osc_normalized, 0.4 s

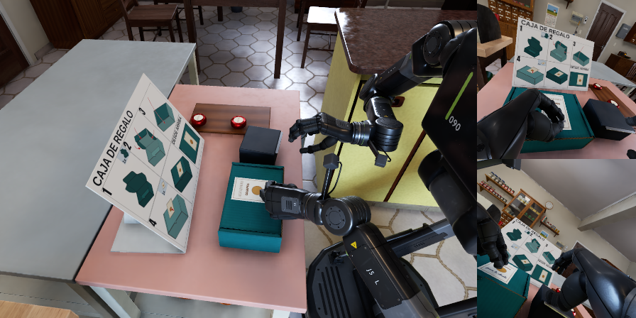R 354 -167 149, 78 -10 -61, 60 -13 79, 40, tips 15 19 124, 24 74 125, 6 74 125, -10 40 66, -22 39 60. L 427 -54 105, 2 -79 -61, -100 -2 0, 0, tips 16 -40 123, 24 -52 125, 6 -52 125, -10 -41 61, -21 -41 56. Base. Camera 523 415 687, -1 -70 -71, -100 3 -2

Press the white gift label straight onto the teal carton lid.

[0.001, 0.000, -0.001, 0.000, 0.000, 0.000, 0.17, 0.000, 0.000, 0.000, 0.000, 0.000, 0.000, 0.000, 0.000, 0.000, 0.000, 0.000, 0.000, 0.000, 0.000, 0.000, -0.003, 0.372, 0.226, 0.003, -0.002, -0.010, 0.17, -0.004, 0.085, 0.004, -0.008, -0.088, -0.004, -0.004, -0.083, -0.004, -0.001, -0.006, 0.008, -0.001, 0.010, 0.017, 0.000, 0.000, 0.000]
